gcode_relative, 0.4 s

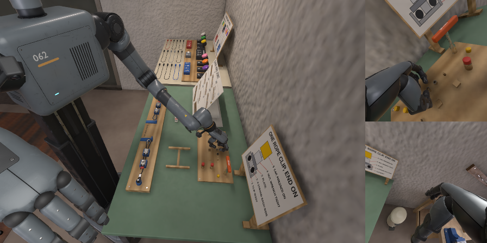R 477 -283 532, 0 0 -100, 100 0 0, 96, tips 17 -13 122, 29 106 123, 6 107 125, -18 107 121. L 559 337 24, 0 0 -100, -98 -21 0, 7, tips 17 -30 107, 25 -63 109, 6 -44 74, -13 -40 66. Base. Camera 671 -299 794, -34 65 -68, 88 47 2

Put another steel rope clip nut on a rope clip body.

T2 G91 G1 X-0.1 Y0.2 Z-6.2 A0.0 B0.0 C0.0 S6.6
